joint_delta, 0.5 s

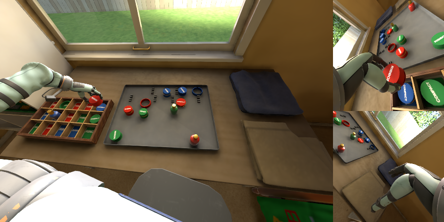R joints 88 147 -61 137 149 -67 10, 298 -363 342, -1 0 -100, 92 39 -1, 81, tips 13 -10 103, 18 89 104, 3 90 105. L joints -21 87 21 93 143 -72 -45, 380 508 124, 0 -1 -100, -65 76 -1, 30, tips 13 -9 104, 13 -66 105, 5 -38 53. Torso joints 201. Camera 156 27 549, 51 22 -83, 32 -95 -6

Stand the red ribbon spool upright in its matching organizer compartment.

R498498498501496503500500 L569463428305495501472485t500488499i501511498m500500500 T501
